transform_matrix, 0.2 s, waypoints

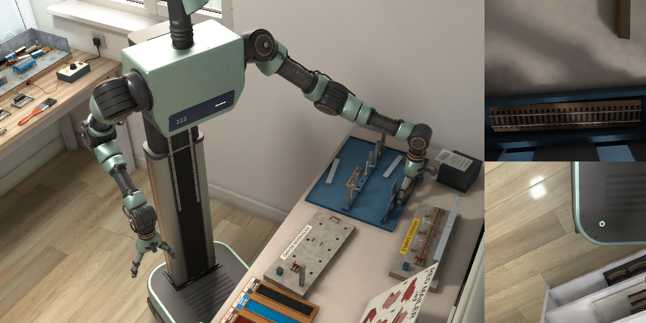R 99 -240 670, 0 0 -100, -1 100 0, 126, tips 0 -75 146, 12 74 147, -12 74 147. L 462 614 801, 0 0 -100, 28 -96 0, 126, tips 0 75 146, 12 -74 147, -12 -74 147. Base. Camera 1314 -651 2139, -64 42 -64, 58 82 -4
right matrix: -1.000 -0.009 -0.004 0.099 -0.009 1.000 -0.003 -0.240 0.004 -0.003 -1.000 0.670; gripper: 0.126; thumb: 0.000 -0.075 0.146; index: 0.012 0.074 0.147; middle: -0.012 0.074 0.147
left matrix: 0.961 0.276 -0.001 0.462 0.276 -0.961 0.002 0.614 0.000 -0.002 -1.000 0.801; gripper: 0.126; thumb: 0.000 0.075 0.146; index: 0.012 -0.074 0.147; middle: -0.012 -0.074 0.147
base: 0.000 0.000 0.000

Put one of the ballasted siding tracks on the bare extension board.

right matrix: -1.000 0.000 -0.001 0.099 0.000 1.000 -0.001 -0.241 0.001 -0.001 -1.000 0.670
left matrix: 0.961 0.276 0.001 0.462 0.276 -0.961 0.004 0.614 0.002 -0.003 -1.000 0.802; thumb: 0.000 0.072 0.146; index: 0.012 -0.069 0.147; middle: -0.012 -0.069 0.147
